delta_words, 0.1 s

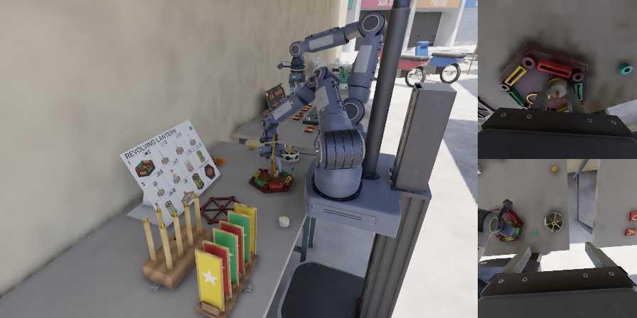R 273 313 1353, 0 100 0, 43 0 90, 110. L 154 600 1125, 11 94 -32, 95 0 32, 34. Base. Camera 1460, -1 43 90, 100 2 0

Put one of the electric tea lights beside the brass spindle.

R right 0 tipaway 0 L right 0 tipaway 0 open 12 B500500500
